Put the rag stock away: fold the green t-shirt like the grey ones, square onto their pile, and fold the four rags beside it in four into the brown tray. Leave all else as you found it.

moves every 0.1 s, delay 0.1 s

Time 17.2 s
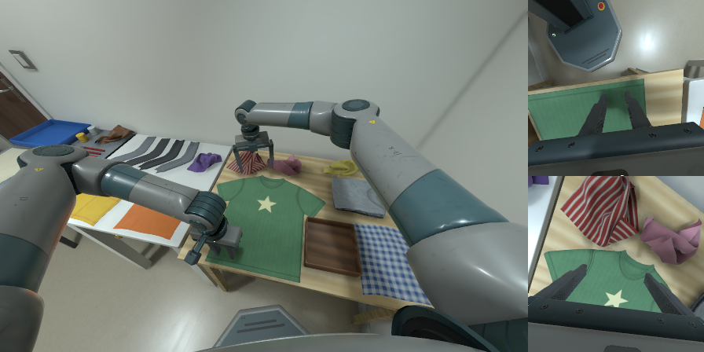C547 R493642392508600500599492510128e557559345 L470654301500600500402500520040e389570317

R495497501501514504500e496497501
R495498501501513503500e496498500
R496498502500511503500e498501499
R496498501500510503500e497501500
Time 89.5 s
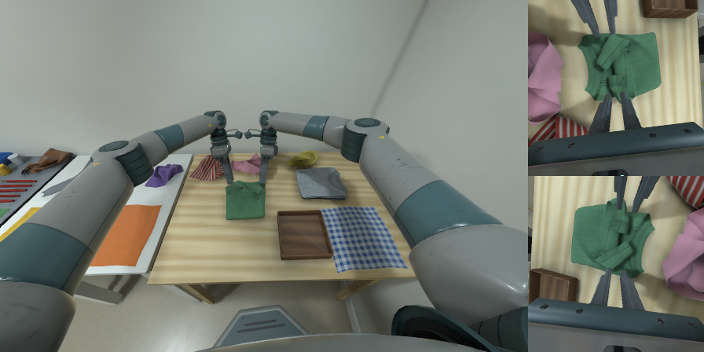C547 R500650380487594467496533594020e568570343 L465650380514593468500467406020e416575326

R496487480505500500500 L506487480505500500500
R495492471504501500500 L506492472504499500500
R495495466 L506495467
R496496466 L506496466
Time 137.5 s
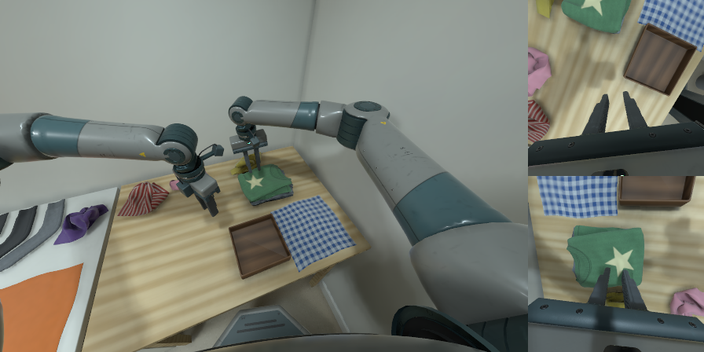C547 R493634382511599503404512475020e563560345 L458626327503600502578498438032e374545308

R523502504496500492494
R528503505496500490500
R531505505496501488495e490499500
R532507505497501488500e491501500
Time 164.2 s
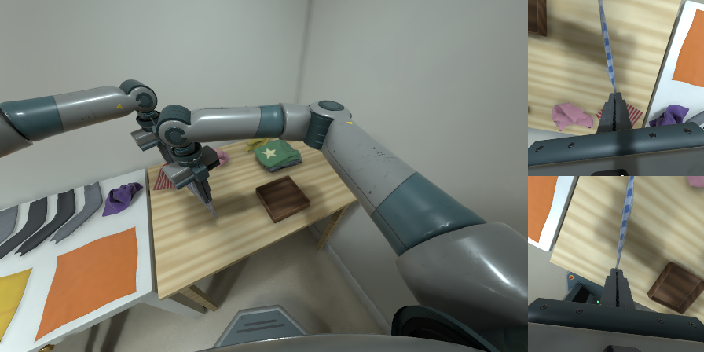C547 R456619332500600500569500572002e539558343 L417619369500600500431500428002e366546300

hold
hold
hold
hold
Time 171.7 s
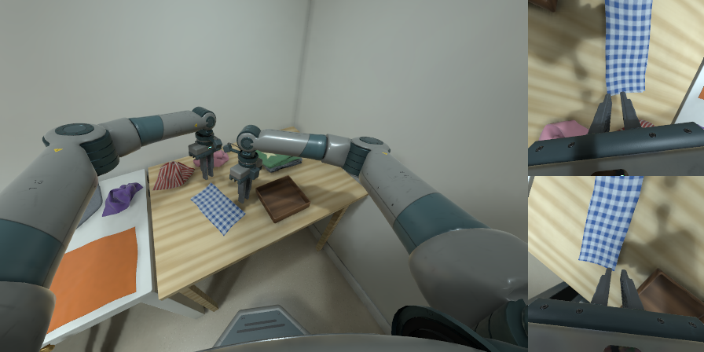C547 R481648353487598484555521581020e573582341 L438648383489598485445481418020e403562325

R494494505509482498500 L491493473508482491500e448496472
R491494504509481499500 L490494469507480492500
R489496504509480499500 L489495465506479493500
R487497503508480500500 L489497463504479494500
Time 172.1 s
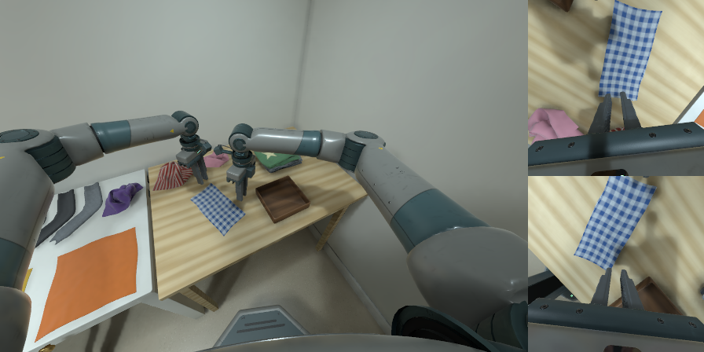C547 R479646355491599492536511593020e568578342 L435646375501600494463495407020e384560315

R487497502507480501500 L489497464503480495500
R488498502506482501500 L490498467502482496500
R490498501505485501500 L492499472501485497500
R492499500503489501500 L495499479500489498500
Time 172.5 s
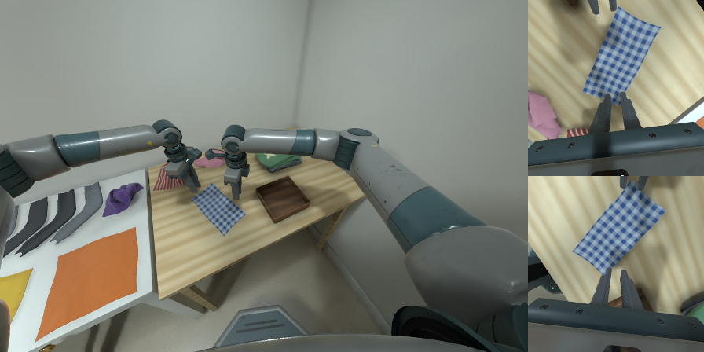C547 R474646356492600498514503599020e564576343 L431646363507600499486501401020e370560304

R495499500502493501500 L497499486499493499500
L499499493499496499500
hold
hold
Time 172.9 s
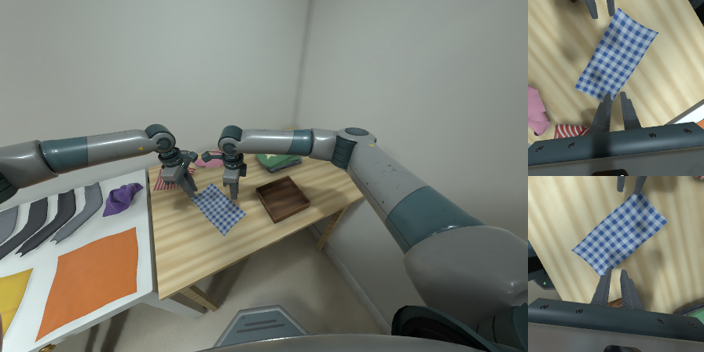C547 R472646356491600500506501600020e562576343 L430646359509600500494500400020e365561300

hold
hold
hold
L502498499
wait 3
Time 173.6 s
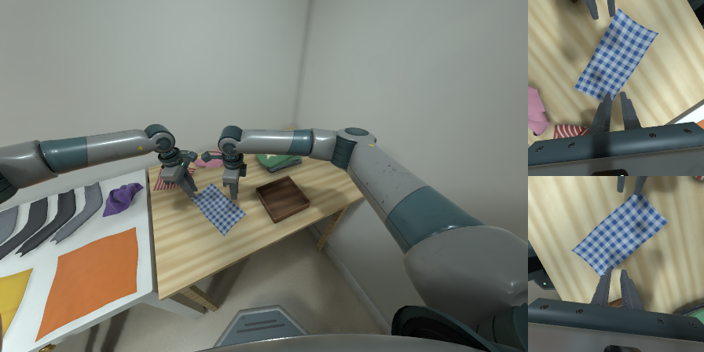C547 R472646356491600500506501600020e562576343 L430646359509600499494500400020e365561300

R500499500500499500520 L502499498500499501520
R500499502500497501500 L502499497500497501500
R499499504500494502500 L504499495500495501500
R498499506500492503500 L504499493500492501500
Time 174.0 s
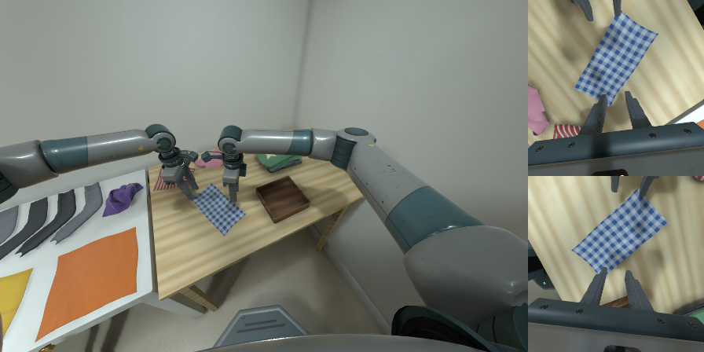C547 R472646357491600500505501600040e562576343 L430646359509600499496500400040e365561300

R496499507499489504500 L506499490500489501500
R496499509499487505500e499499501 L507500489500487502500
R495500510499485506500 L509501488500485502500e502500502
R495501511499483506500 L510501488500483502500e503500503
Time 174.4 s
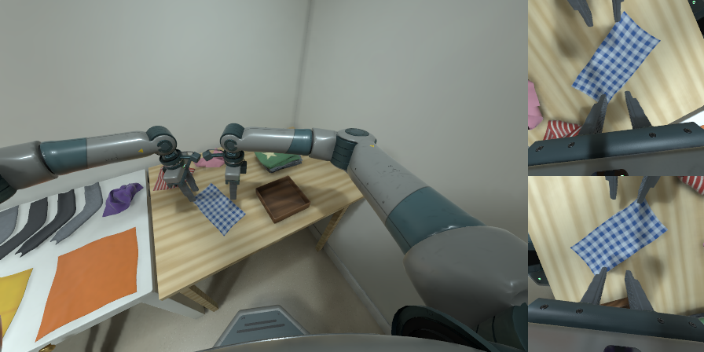C547 R471646359487599497493502600040e563576343 L432646356508600500507500400040e365561300

R494501511499482506500 L511501489500482502500e505499505
R494502510499482505500 L511502489500482501500
R494502509499483505500 L511502490499483501500
R494503508499483505500 L510503491499483501500
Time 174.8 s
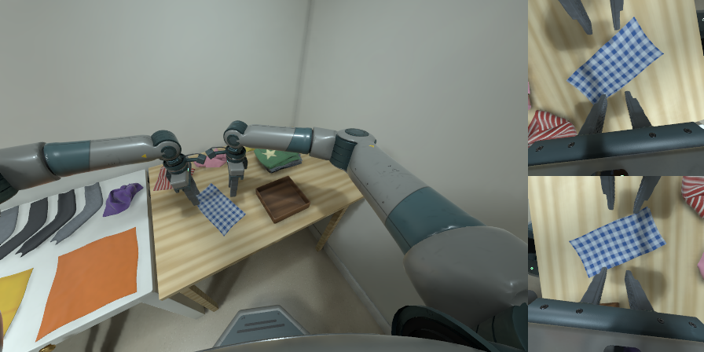C547 R468647363482598493473502596040e562577343 L435647352505600502527500404040e366560300

R494504507499483505500 L511504492499483502500
R495505506499482505500 L511505493499482502500
R495505505499482505500 L511505494499482502500
R495506504499483505500 L510506495499482502500
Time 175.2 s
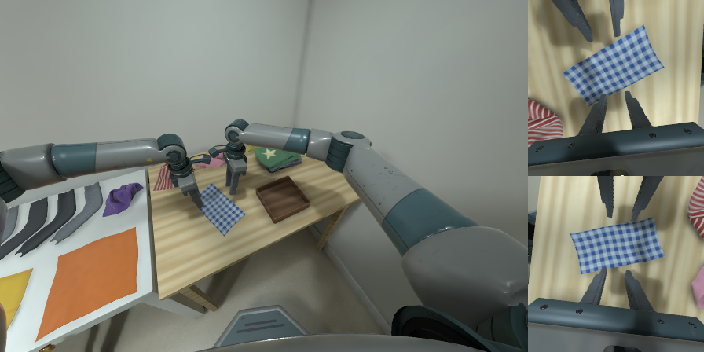C547 R466648366479597487453502588040e559579342 L438648350503600501546500411040e368562302

R494509502499482505500 L511509496499482502500
R492513500498482505500 L511514496499482502500
R489520498498484504500 L510522497499484501500
R487526496498487503500 L509528499499487501500e513517509
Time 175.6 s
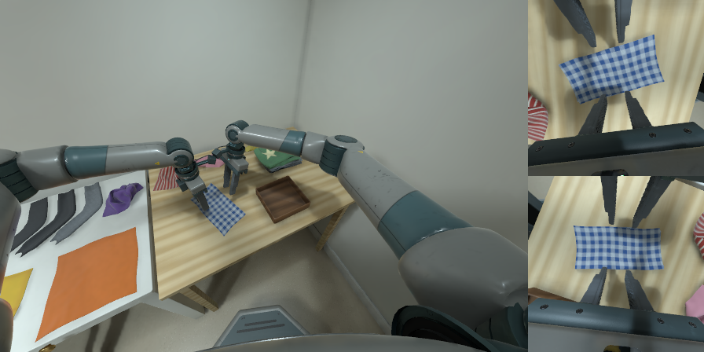C547 R464652367477595480435500576040e555582342 L441652349501600500564500423040e371564305

R488527494499492502500 L506529499499492501500e512515508
R492523494 L504524499500496501500
R496516495 L502516499
R499510495 L501511499
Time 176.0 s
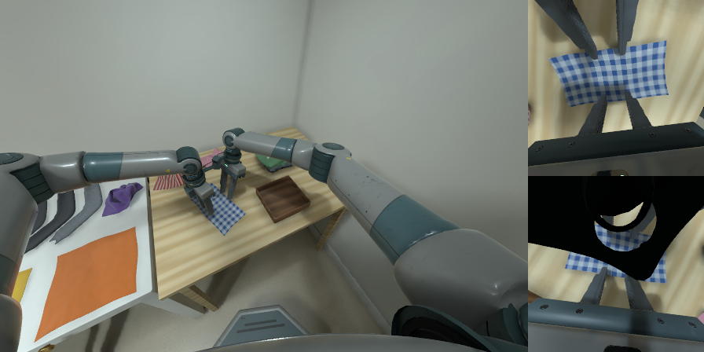C547 R460660366477594475427500568040e549586339 L444660348500600499573500432040e374568307

R500505497 L501506499
hold
hold
hold
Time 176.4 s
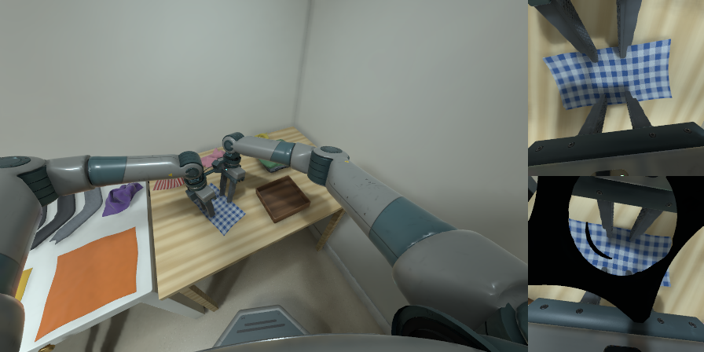C547 R459663365477594475427500568040e548588339 L444664348499600499573500432040e375570307

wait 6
R501500499 L501501499
R501501498 L501502499
R501503498 L501503499
R500503498 L501502499
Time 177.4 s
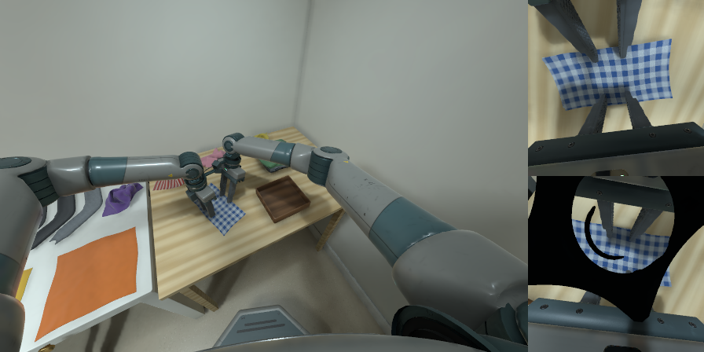C547 R459663365477594475427500568040e548589339 L444664348499600500573500432040e375571307

R500503498 L501502499
R500502498 L501503499
R500502498 L501503499
R500502498 L501503499
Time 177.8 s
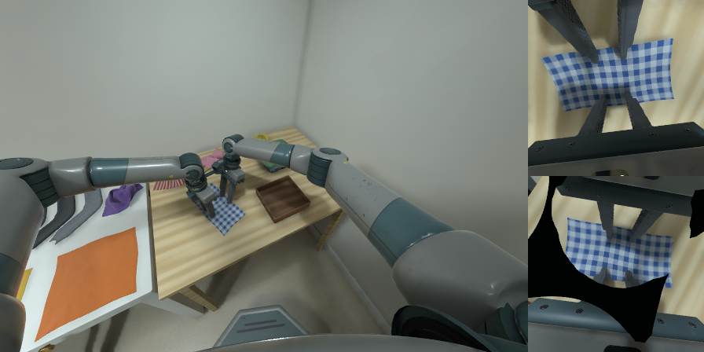C547 R459665365477594475427500568040e548589338 L444666348499600500573500432040e375571307

R500502498 L501502499
R501502498 L501502499
hold
hold
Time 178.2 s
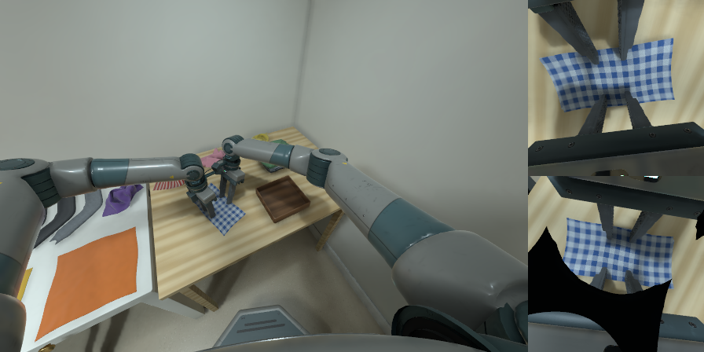C547 R458665365476594475427499568040e547590339 L444666349499600500573500432040e375572307

hold
R501502499500500500494 L501502499500500500494
hold
R501502499500500500494 L501502499500500500494
R501501499
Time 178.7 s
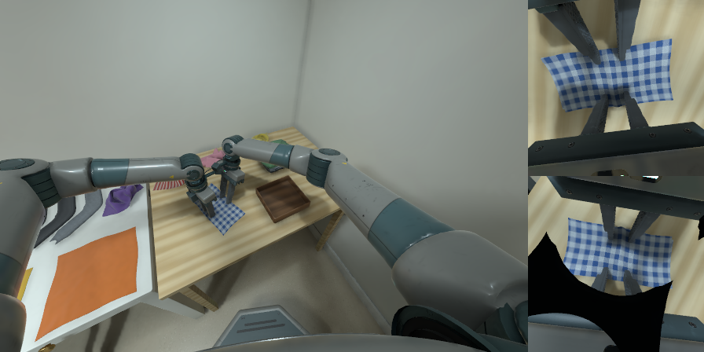C547 R458665365477594475427500568028e547590339 L444666349500600500573500432028e375572307

R501501499500500500494 L500502499500500500494
hold
R501502499500500500494 L500502498500500500494
hold
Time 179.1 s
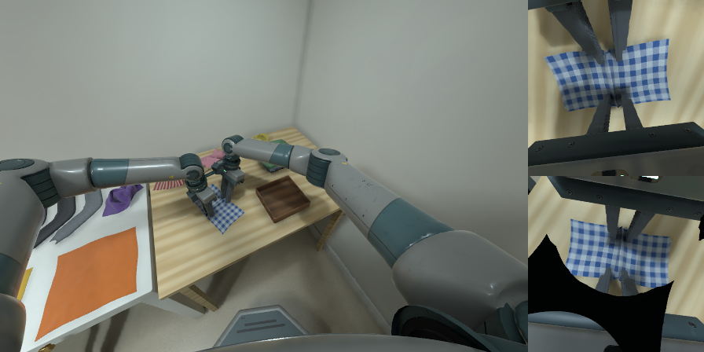C547 R458665365477594475427500568016e547590339 L444666349500600500573500432017e375572307

R501502499500500500494 L501502498500500500494
hold
R501501499500500500496 L501502498499500500496
hold
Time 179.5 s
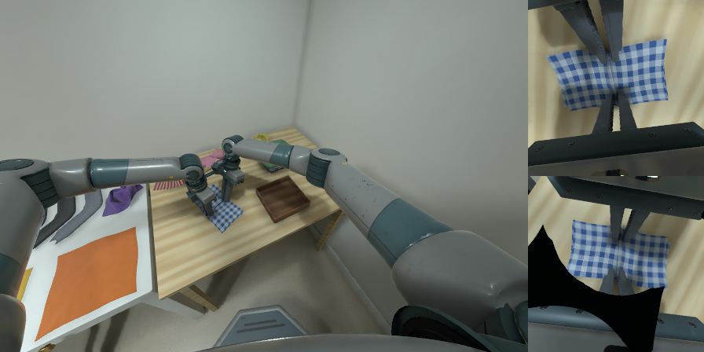C547 R458665365476594475427500568005e547590339 L444666349500600500573500432005e375572307

R502502499500500500497 L500502499500500500497
hold
hold
hold
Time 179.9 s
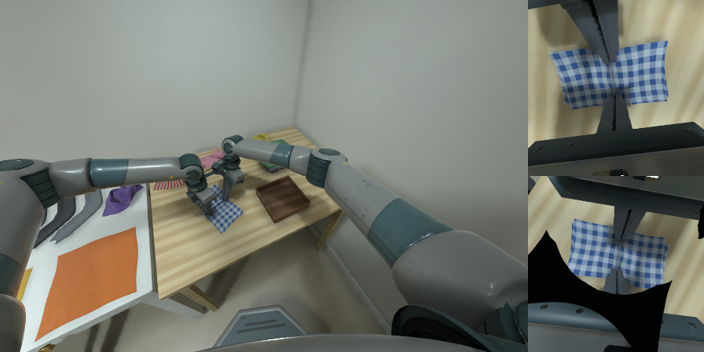C547 R458665365476594475427499568002e547590339 L444666349500600500573500432002e375572307

hold
R502502499500500500504 L501502498499500501504
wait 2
L500502498500500500500
hold
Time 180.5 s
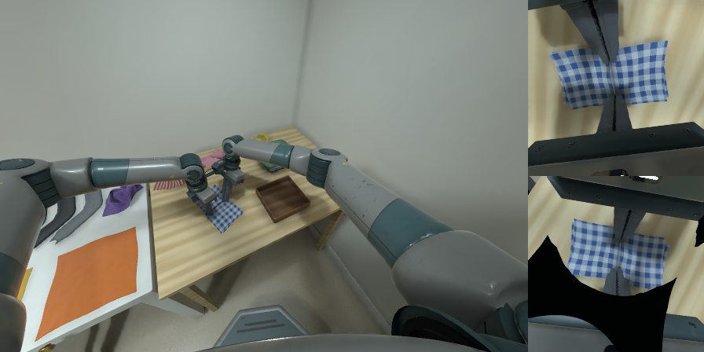C547 R458665365476594475427499568002e547590338 L444666349500600500573500432002e375572307

hold
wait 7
L501501499500500500500
L502501500501500499500
L504499502503500497500
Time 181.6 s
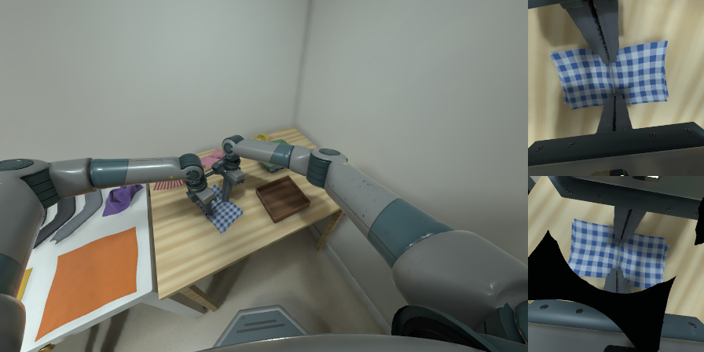C547 R458665365476594475427499568002e547590338 L444666349500600500573500432002e375572307

L506498504504500496500
L506498504505500495500
L505498504
L503498502
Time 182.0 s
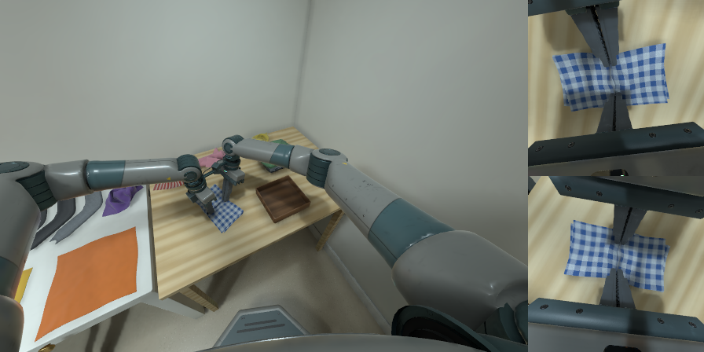C547 R458665365476594475427499568002e547590338 L445666350504600504573500432002e373573305

L502498501501500499500
hold
L501499499
hold
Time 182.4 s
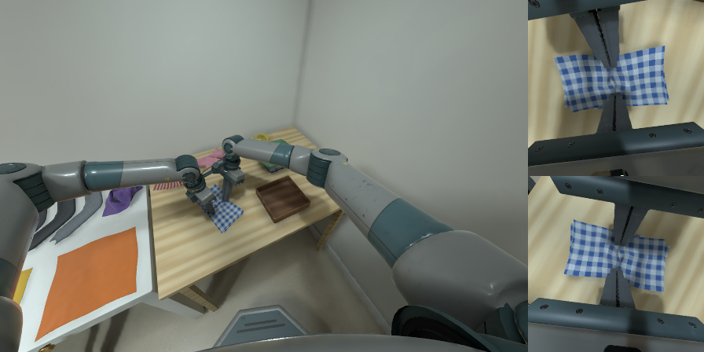C547 R458665365476594475427499568002e547590338 L445666351506600506573500432002e372573305

hold
L501499499500500500538
hold
hold
hold
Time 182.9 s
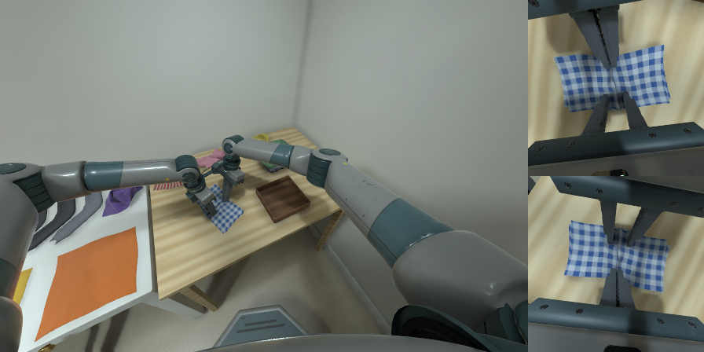C547 R458665365476594475427499568002e547590338 L446666351506600506573499432040e372573305

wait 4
L500498500
L500496500501500500500
L500493499
L500491498502500499500
L499489498503499498500
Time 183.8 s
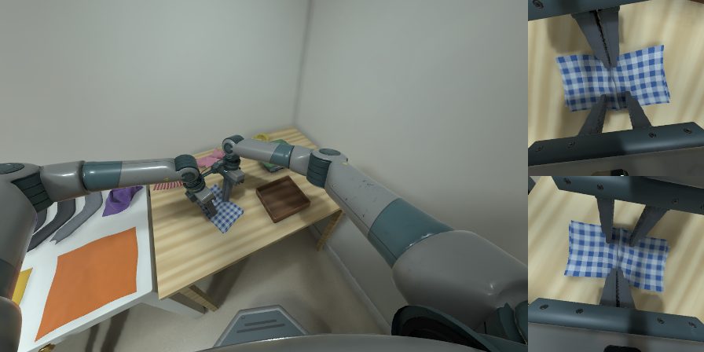C547 R458665365476594475427499568002e547590338 L445665351506600506573500432040e372572304

L498490497504499497500
L498492496504500496500
L497496496504500496500
L497499495504500497500
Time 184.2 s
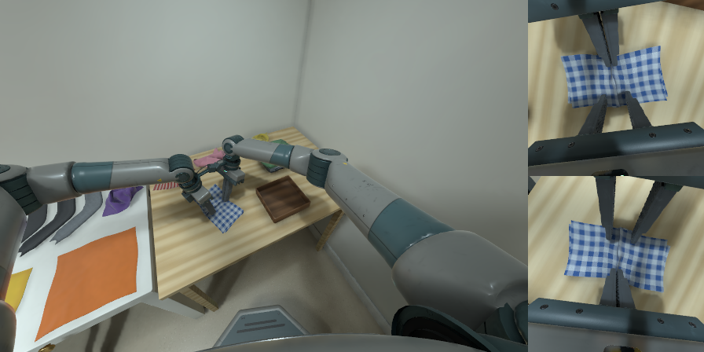C547 R458665365476594475427499568002e547590338 L445662350509599510574500432040e368571301

L497501495504500497500
L498501495
L498501497502500498500
L500501498
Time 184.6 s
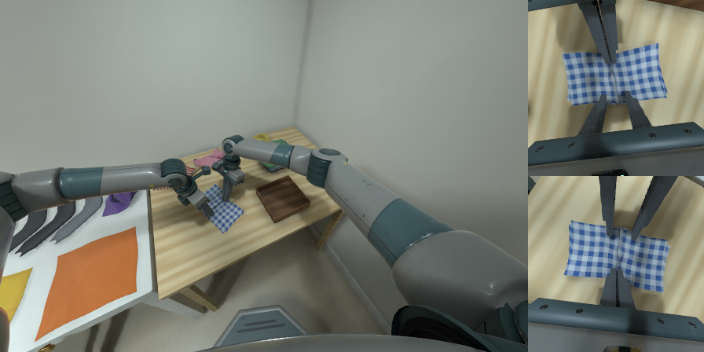C547 R458665365476594475427499568002e547590338 L443662349513598515574500432040e364572297

hold
L501500499
hold
hold
L501500499
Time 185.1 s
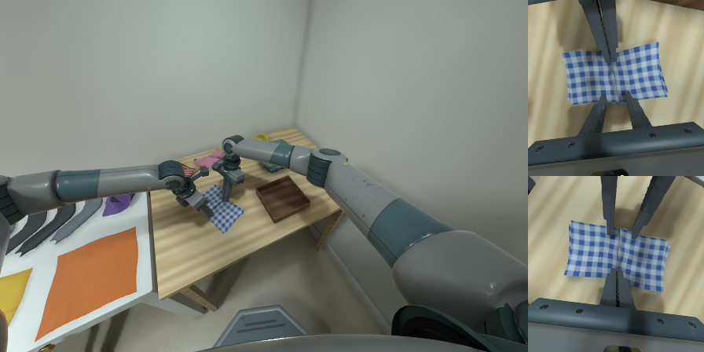C547 R458665365476594475427499568002e547590338 L443662348514598515574500432040e364573296

L501501499
L501504499
L501505500
L501505500
L501504500500501500500
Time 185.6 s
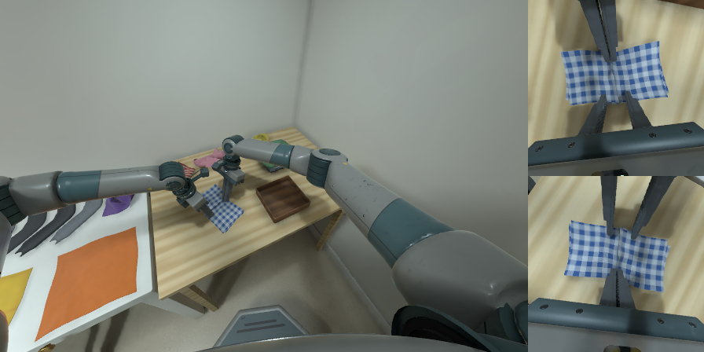C547 R458665365476594475427499568002e547590338 L443663348514598515574500432040e364573296

hold
hold
hold
hold
L501500499
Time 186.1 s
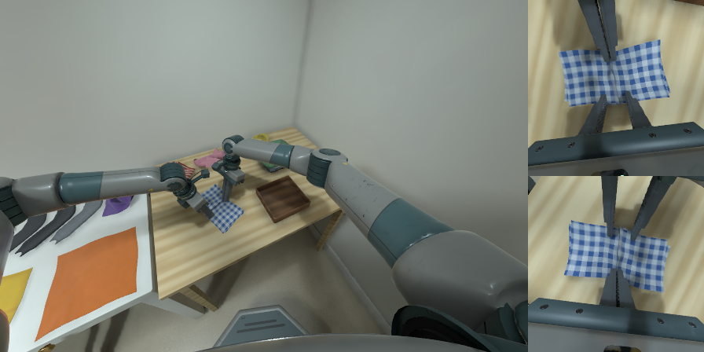C547 R458665365476594475427499568002e547590338 L443665348514598515573500432040e364574296

L501501500
L502502500
L502502500
L502502499
L501502499
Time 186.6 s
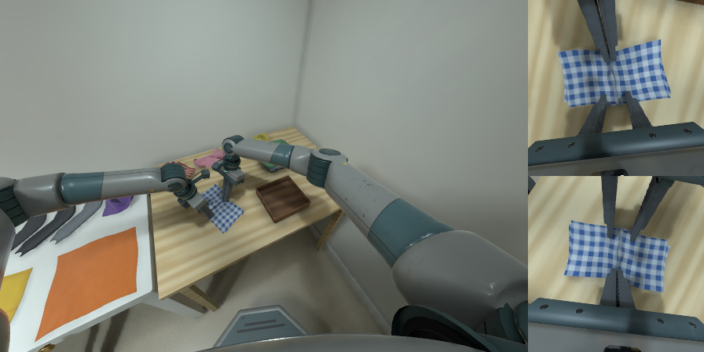C547 R458665365476594475427499568002e547590338 L443665349514598515573500432040e364575296

L501502499
hold
hold
L501502499500500500494
hold
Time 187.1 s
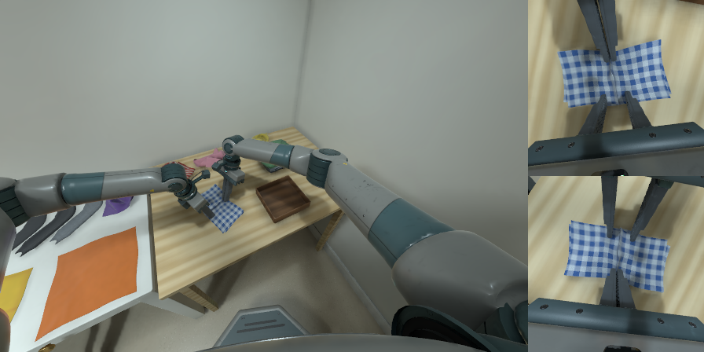C547 R458665365476594475427499568002e547590339 L443666349514598515573500432040e364575296

L501502499500500500494
hold
L501502499500500500494
hold
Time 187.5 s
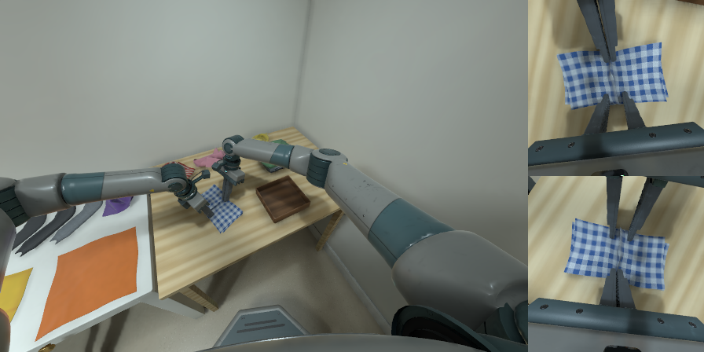C547 R458665365476594475427499568002e547590339 L443666349515598515573500432022e364575296

L500502499500500501494
hold
L500502499500500501494
hold
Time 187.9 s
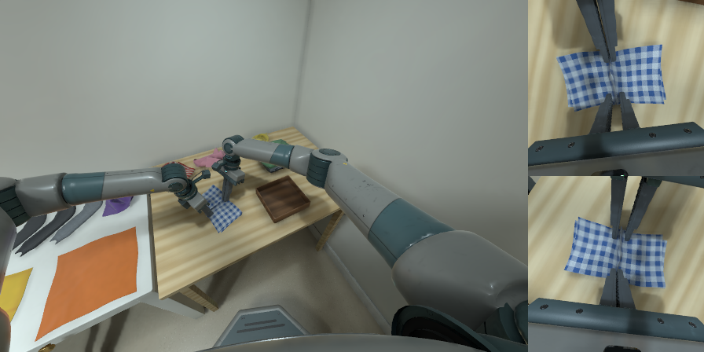C547 R458665365476594475427499568002e547590339 L443666349514598515573500432011e364575297

L500502499500500500497
hold
L500502499500499500497
hold
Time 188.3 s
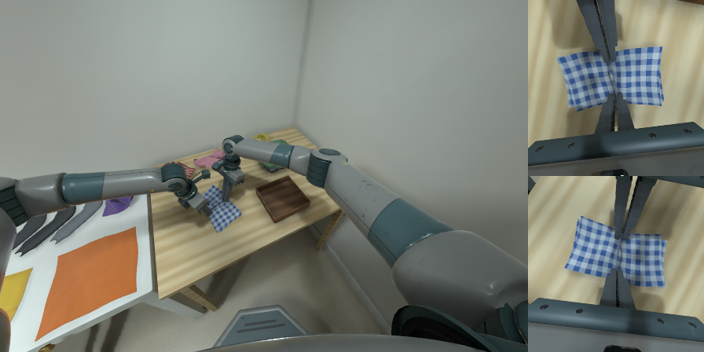C547 R458665365476594475427499568002e547590339 L443666349514598515573500432003e364575296

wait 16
R501501499 L501500499
R502499499 L501498499
R502496499501500499500 L501495499
R502492499 L501491499
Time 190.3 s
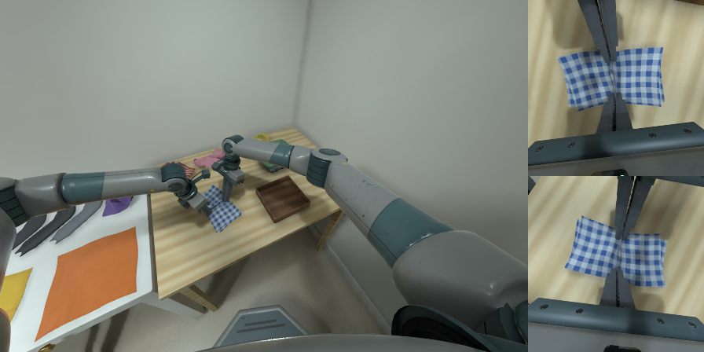C547 R458665365476594475427500568002e547590338 L443665349514598515573500432003e364575296

R501487499501500498500 L500486498
R501484499501500498500 L500483498
R501482499502499498500 L501482498500501500500
R502482499 L501482499
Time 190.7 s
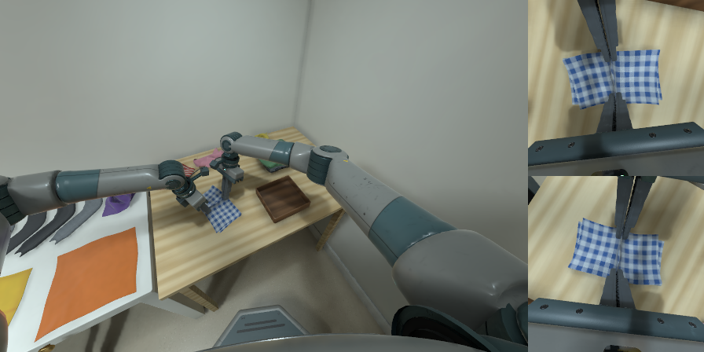C547 R458661364478595476427500568002e547588339 L443661348514598515574500432003e364573296

R502484500502500499500 L501483499
R502487499501500499500 L501486499
R501490499 L501489499
R501492499500500499500 L501493499
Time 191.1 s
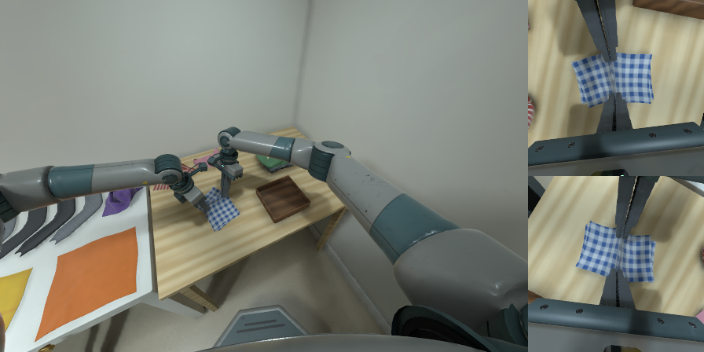C547 R459656365480595478427500568002e548585340 L443656348514598515573500432003e363570295

hold
L501498499
hold
hold
R501496500501500500500 L501495499
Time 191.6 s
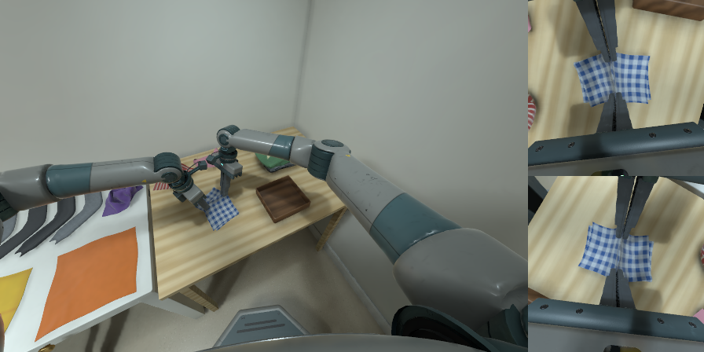C547 R459655364480596478427501568002e548584340 L443655348514598515573500432003e363569296

R501491499 L501491499
R502484499501500499500 L501484499
R503478499502500499500 L501478498
R504471499502501498500 L503471499
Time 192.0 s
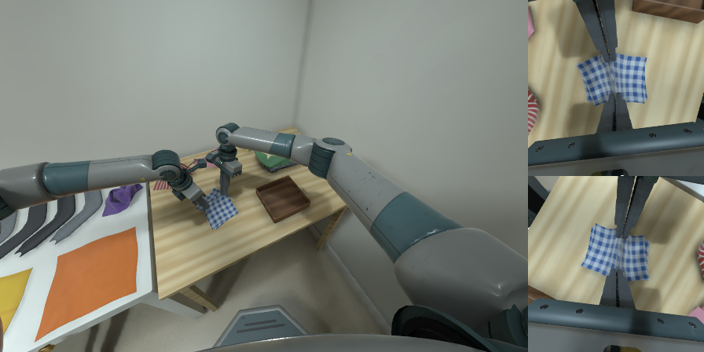C547 R459652365481596479427500568002e548582341 L443652348514598515573500432003e362568295

R505466499502501498500 L504466499500501501500e500479504
R507462499502501498500e504476506 L506463499
R510464499502502498500e507476506 L508463499
R512467499502502499500 L510467499499502501500
